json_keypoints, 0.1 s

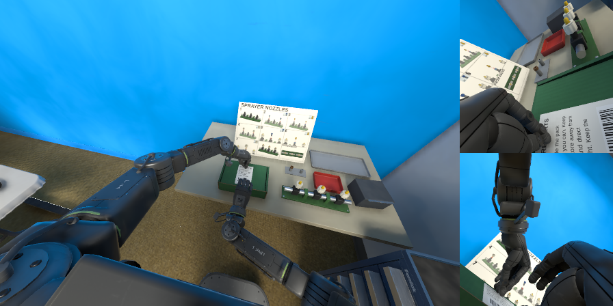R 493 48 106, 86 -2 -51, 51 -6 86, 28, tips 13 19 105, 18 58 105, 3 59 105, -11 59 102, -23 61 91. L 618 49 82, -1 -12 -99, -49 86 -10, 0, tips 12 -43 101, 19 -39 105, 3 -41 104, -11 -42 102, -23 -44 92. Base. Camera 130 18 700, 66 15 -73, 22 -98 0
{"right": {"points": [389.5, 50.1, 166.9, 480.8, 49.3, 85.5, 504.9, 46.4, 126.4], "thumb": [12.9, 18.6, 104.7], "index": [17.5, 58.5, 105.2], "middle": [3.1, 59.0, 105.4], "ring": [-10.6, 59.2, 102.2], "little": [-23.5, 60.7, 91.3]}, "left": {"points": [619.1, 64.0, 200.7, 613.2, 57.7, 80.6, 623.1, 40.4, 82.7], "thumb": [11.8, -42.9, 101.4], "index": [18.7, -39.2, 104.6], "middle": [3.2, -41.1, 103.7], "ring": [-10.6, -42.4, 102.0], "little": [-23.1, -43.9, 91.9]}, "base": [0.0, 0.0, 0.000]}

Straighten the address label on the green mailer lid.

{"right": {"points": [383.3, 50.3, 165.4, 475.3, 49.7, 84.9, 498.9, 46.7, 125.6], "thumb": [12.8, 18.8, 104.9], "index": [17.5, 58.6, 105.2], "middle": [3.2, 59.0, 105.4], "ring": [-10.5, 58.8, 102.3], "little": [-23.4, 60.8, 91.3]}, "left": {"points": [619.5, 65.1, 198.8, 613.3, 58.7, 78.7, 623.2, 41.4, 80.8], "thumb": [11.8, -38.0, 102.4], "index": [18.7, -40.2, 104.5], "middle": [3.2, -42.1, 104.7], "ring": [-10.6, -43.1, 102.0], "little": [-22.6, -44.3, 91.8]}}
